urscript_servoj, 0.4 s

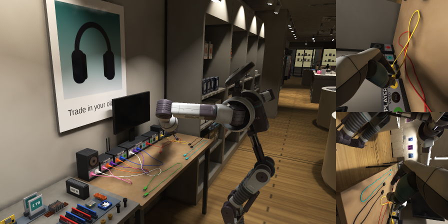R joints 97 104 -101 128 149 -47 -151, 417 -342 138, 61 44 -66, -50 86 12, 16, tips 21 33 153, 23 84 155, 9 54 92. L joints 118 29 -127 106 -9 -31 55, 773 -47 74, 76 0 -65, -9 99 -12, 1, tips 17 -42 154, 26 -72 157, 9 -56 79. Torso joints 489. Base. Camera -318 1760 835, 49 -84 -24, -86 -50 1
servoj([1.7017, 1.8169, -1.7692, 2.2416, 2.5958, -0.8174, -2.6430]) # right
rq_move(221) # right
set_thumb([0.021, 0.033, 0.153]) # right
set_index([0.023, 0.084, 0.155]) # right
set_middle([0.009, 0.054, 0.092]) # right
servoj([2.0589, 0.5042, -2.2149, 1.8492, -0.1527, -0.5336, 0.9618]) # left
rq_move(252) # left
set_thumb([0.017, -0.042, 0.154]) # left
set_index([0.026, -0.072, 0.157]) # left
set_middle([0.009, -0.056, 0.079]) # left
set_torso([0.489])
set_base([0.000, 0.000, 0.0000])

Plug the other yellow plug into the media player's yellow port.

servoj([1.7017, 1.8177, -1.7692, 2.2427, 2.5954, -0.8174, -2.6431]) # right
rq_move(220) # right
set_thumb([0.021, 0.032, 0.153]) # right
set_middle([0.009, 0.054, 0.093]) # right
servoj([1.9957, 0.5206, -2.1622, 1.7388, -0.2385, -0.3720, 0.9612]) # left
rq_move(255) # left
set_thumb([0.023, -0.061, 0.149]) # left
set_index([0.027, -0.053, 0.150]) # left
set_base([0.000, 0.000, 0.0001])
